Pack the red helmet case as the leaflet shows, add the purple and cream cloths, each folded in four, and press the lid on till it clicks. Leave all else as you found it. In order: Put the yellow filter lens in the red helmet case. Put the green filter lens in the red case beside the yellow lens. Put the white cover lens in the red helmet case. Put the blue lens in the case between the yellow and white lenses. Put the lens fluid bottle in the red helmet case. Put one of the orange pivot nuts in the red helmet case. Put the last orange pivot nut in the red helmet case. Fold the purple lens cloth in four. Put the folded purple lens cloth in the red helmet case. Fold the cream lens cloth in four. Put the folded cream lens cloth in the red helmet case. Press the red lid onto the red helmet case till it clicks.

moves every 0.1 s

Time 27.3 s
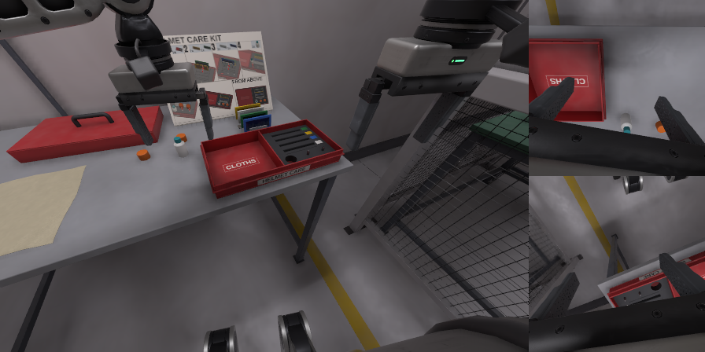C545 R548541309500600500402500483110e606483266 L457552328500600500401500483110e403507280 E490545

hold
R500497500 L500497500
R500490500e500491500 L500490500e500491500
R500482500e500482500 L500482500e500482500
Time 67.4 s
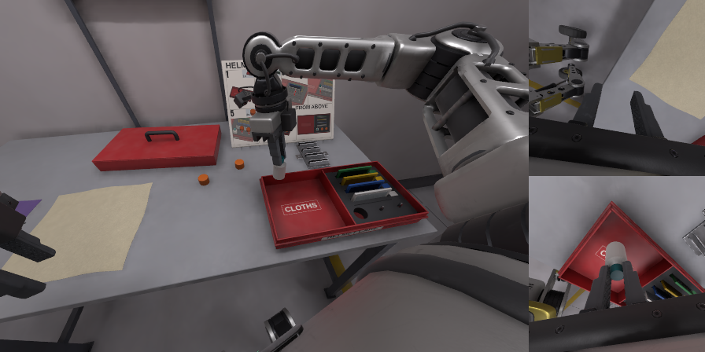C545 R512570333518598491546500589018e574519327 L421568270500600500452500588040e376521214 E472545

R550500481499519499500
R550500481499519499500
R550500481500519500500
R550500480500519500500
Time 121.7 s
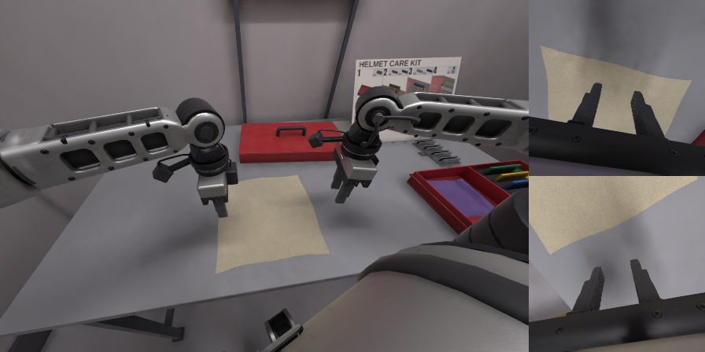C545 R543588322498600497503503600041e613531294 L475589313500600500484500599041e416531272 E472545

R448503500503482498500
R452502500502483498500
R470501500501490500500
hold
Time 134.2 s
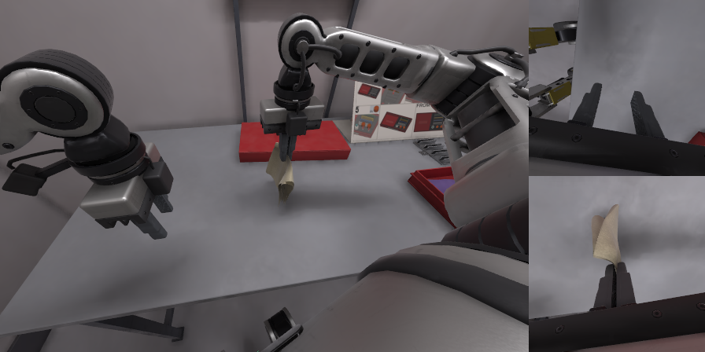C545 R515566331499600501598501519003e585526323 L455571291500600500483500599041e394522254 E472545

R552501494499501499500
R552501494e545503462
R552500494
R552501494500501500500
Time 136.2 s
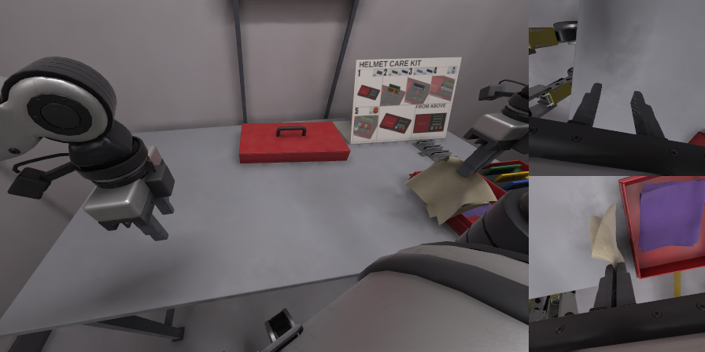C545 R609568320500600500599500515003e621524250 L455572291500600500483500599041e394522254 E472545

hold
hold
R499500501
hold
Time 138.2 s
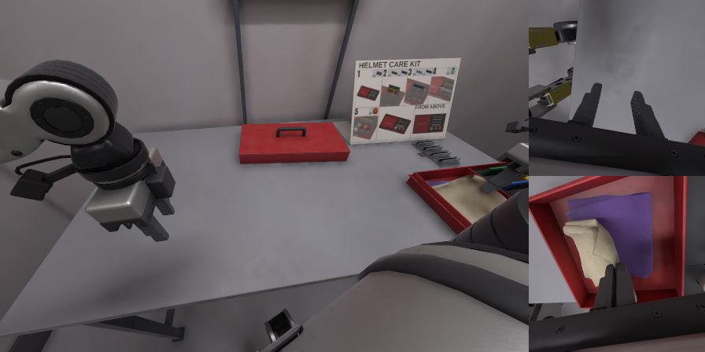C545 R645590326480598497597520514003e622530264 L455573291500600500483500599041e393523254 E472545

R517524503499500505500
R515522502500500504513
R510512501500500502500
R504502501500500500520
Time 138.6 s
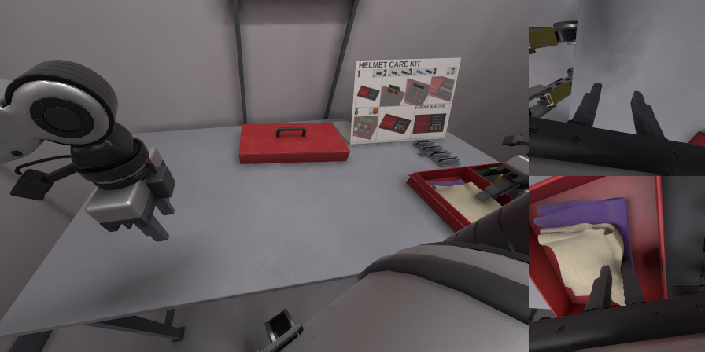C545 R651599326474596496595526514016e620533273 L455572291500600500483500599041e393523254 E472545

R500498500e501504499
R500498500e501503499
hold
R500499500
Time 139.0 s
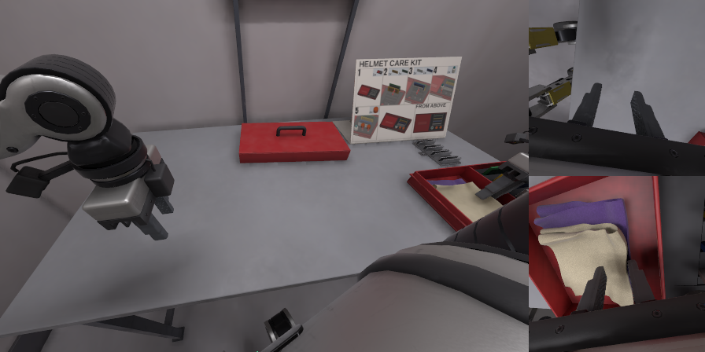C545 R651597327474597496595526514031e620533273 L455571291500600500483500599041e394522254 E472545

hold
hold
hold
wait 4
R500483499
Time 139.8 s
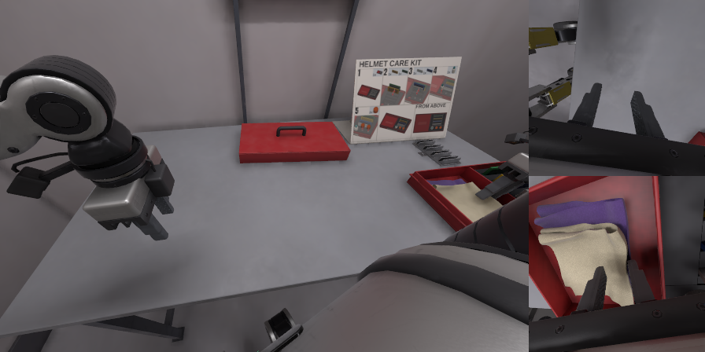C545 R651596326474597496596526514031e620533273 L455572291500600500483500599041e394522254 E472545

R498466500500499500500
R489467505501496499500
R478478510502491499500
R466488515503487498500
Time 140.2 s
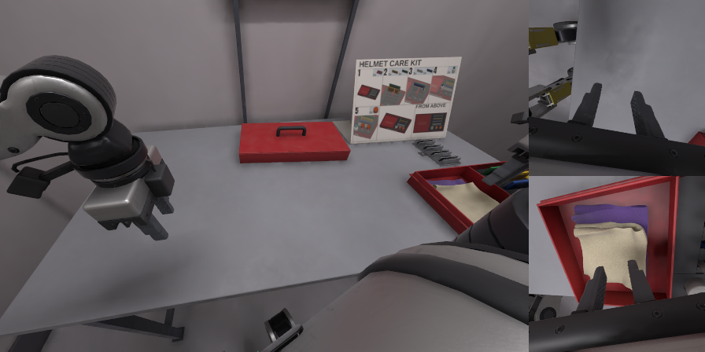C545 R644584329476597496594524524031e621529270 L455572291500600500483500599041e394522254 E472545

R456494519503484497500e501501494
R453496521504482497500e500503498
R453497522504481497500e499501504
R453497521504482497500e499501509
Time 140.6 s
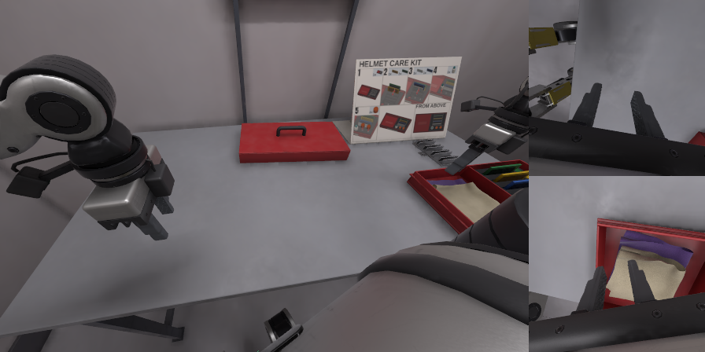C545 R624582339483598496585517550031e621529269 L455571291500600500483500599041e394522254 E472545

R453497521504482497500
R453497521504482497500
R453497521504482497500
R453497521504482498500
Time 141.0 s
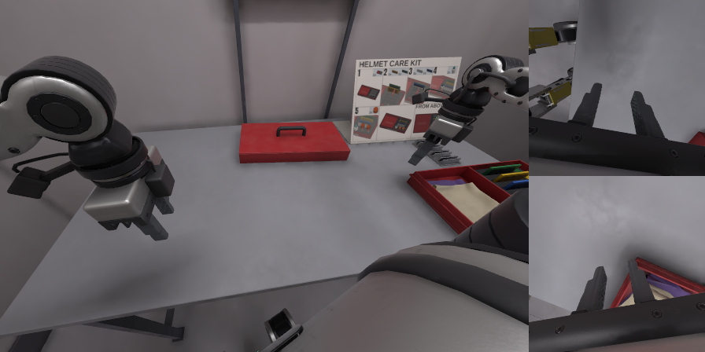C545 R603581348489599498568509573031e620529276 L455572291500600500483500599041e394522254 E472545

R454497521504482497500
R453497522504482497500
R453497522504482497500
R453497521504482497500
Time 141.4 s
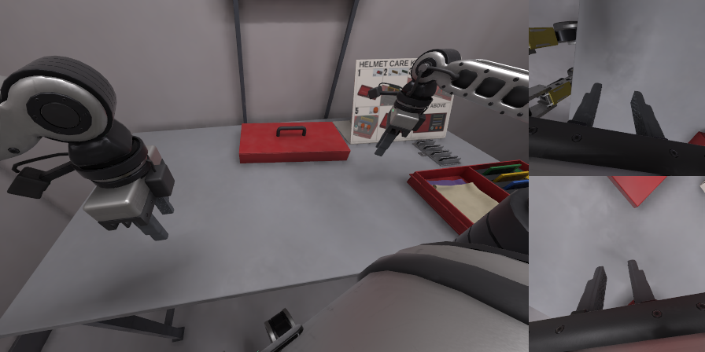C545 R582579358494600502546501589031e615530289 L455572291500600500483500599041e394522254 E472545

R453497521504482497500
R453497522504482497500
R454497524504483497500
R455498528504486498500
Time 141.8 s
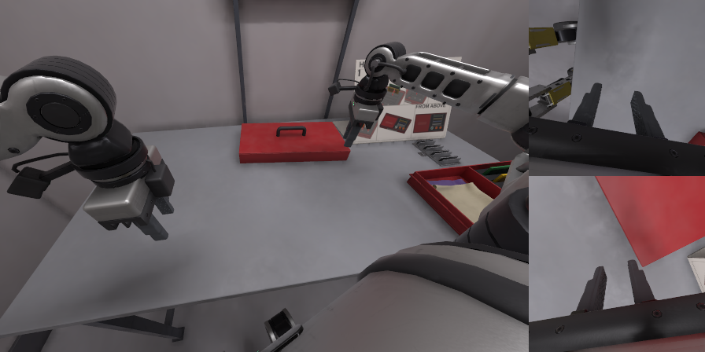C545 R561578368497600507520494598031e606531304 L455572291500600500483500599041e394522254 E472545

R457499531503489498503e468499535 Le500501500
R458501533502491499500
R459500536502492499503
R459502537502492499500
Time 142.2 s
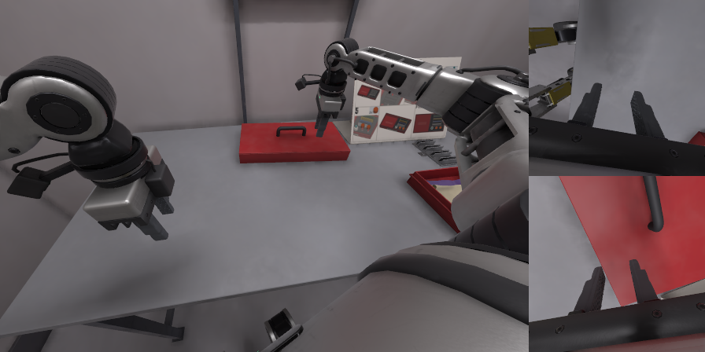C545 R542578383498600509506491599035e590531320 L455572291500600500483500599041e394523254 E472545

R459501537503492499500
R459501537503493499500
R462501534502494499500
R477501521501496499500
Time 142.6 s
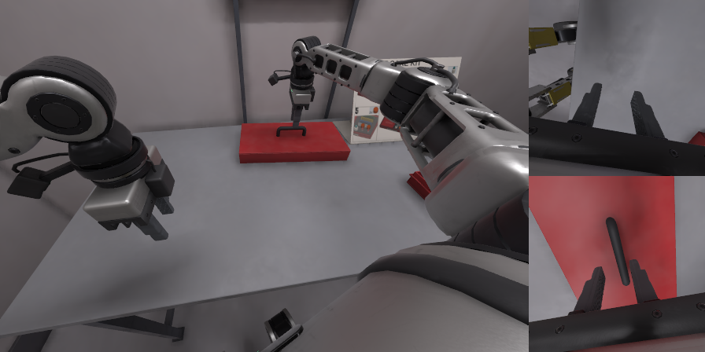C545 R525579398499599511496489599035e567531331 L455572291500600500483500599041e394522254 E472545

R493500507
hold
hold
R501510501
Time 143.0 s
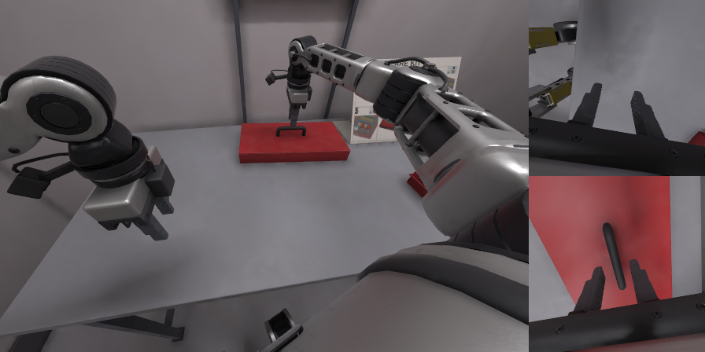C545 R525579399499599512495488599035e564531331 L455572291500600500483500599041e394523254 E472545

R502518501
R503520501
R501518502501500500500
R500518502
